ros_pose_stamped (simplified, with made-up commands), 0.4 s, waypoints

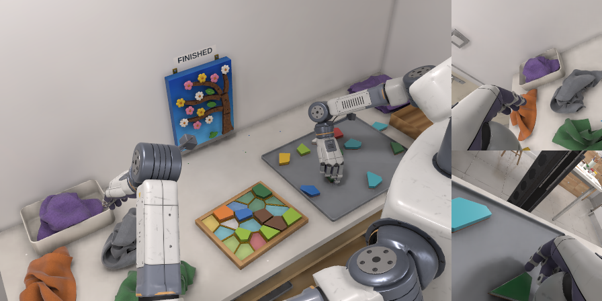R 418 -394 22, 0 0 -100, -76 64 0, 32, tips 15 14 125, 15 79 125, 6 44 74, -10 41 66, -21 39 60. L 565 284 358, 0 0 -100, -100 0 0, 96, tips 15 12 123, 21 -106 124, 4 -106 125, -12 -107 122, -28 -104 102. Base. Camera 13 650 1028, 49 -59 -63, -79 -61 -5
right_pose: {position: {x: 0.4180, y: -0.3942, z: 0.0225}, orientation: {x: 0.422, y: -0.907, z: 0.000, w: 0.001}}
right_gripper: {position: 0.0320}
right_thumb: {thumb_x: 0.0148, thumb_y: 0.0144, thumb_z: 0.1246}
right_index: {index_x: 0.0150, index_y: 0.0789, index_z: 0.1254}
right_middle: {middle_x: 0.0064, middle_y: 0.0438, middle_z: 0.0745}
right_ring: {ring_x: -0.0097, ring_y: 0.0405, ring_z: 0.0662}
right_little: {little_x: -0.0213, little_y: 0.0390, little_z: 0.0596}
left_pose: {position: {x: 0.5647, y: 0.2839, z: 0.3578}, orientation: {x: 0.707, y: -0.707, z: 0.000, w: 0.000}}
left_gripper: {position: 0.0960}
left_thumb: {thumb_x: 0.0151, thumb_y: 0.0120, thumb_z: 0.1231}
left_index: {index_x: 0.0211, index_y: -0.1057, index_z: 0.1242}
left_middle: {middle_x: 0.0040, middle_y: -0.1062, middle_z: 0.1253}
left_ring: {ring_x: -0.0125, ring_y: -0.1069, ring_z: 0.1215}
left_little: {little_x: -0.0281, little_y: -0.1044, little_z: 0.1022}
base: {forward: 0.0000, left: 0.0000, turn_left: 0.000}

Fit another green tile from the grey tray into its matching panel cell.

right_pose: {position: {x: 0.4178, y: -0.3942, z: 0.0223}, orientation: {x: 0.421, y: -0.907, z: 0.001, w: 0.000}}
right_gripper: {position: 0.0243}
right_thumb: {thumb_x: 0.0148, thumb_y: 0.0194, thumb_z: 0.1246}
right_index: {index_x: 0.0150, index_y: 0.0739, index_z: 0.1254}
right_middle: {middle_x: 0.0057, middle_y: 0.0438, middle_z: 0.0742}
right_ring: {ring_x: -0.0098, ring_y: 0.0398, ring_z: 0.0659}
right_little: {little_x: -0.0208, little_y: 0.0389, little_z: 0.0601}
left_pose: {position: {x: 0.5643, y: 0.2840, z: 0.3580}, orientation: {x: 0.707, y: -0.707, z: 0.000, w: 0.000}}
base: {forward: 0.0000, left: -0.0001, turn_left: 0.000}
